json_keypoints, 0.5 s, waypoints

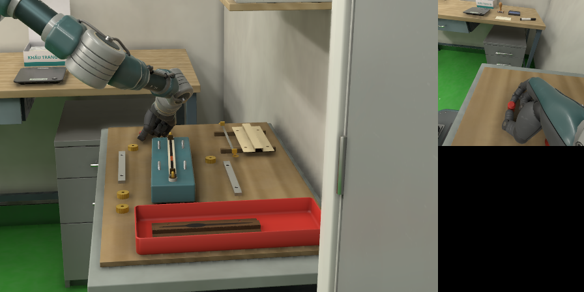R 411 66 9, -50 3 -87, 22 97 -9, 4, tips 19 33 106, 19 59 108, 7 45 63, -10 43 56, -22 42 51. Base. Camera 415 -1785 623, 10 94 -32, 99 -11 0
{"arm": {"points": [470.8, 62.4, 113.5, 408.6, 54.0, 10.5, 413.8, 77.2, 8.3], "thumb": [18.9, 33.2, 106.0], "index": [18.6, 58.8, 107.5], "middle": [6.6, 45.3, 62.9], "ring": [-9.8, 43.2, 56.5], "little": [-22.0, 41.5, 51.3]}, "base": [0.0, 0.0, 0.000]}

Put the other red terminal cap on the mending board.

{"arm": {"points": [469.8, 62.2, 110.4, 407.7, 52.6, 7.4, 413.3, 77.7, 4.9], "thumb": [18.4, 31.8, 106.3], "index": [18.6, 60.8, 108.5], "middle": [6.6, 45.0, 62.7], "ring": [-9.8, 43.9, 56.7], "little": [-21.7, 41.9, 51.0]}}
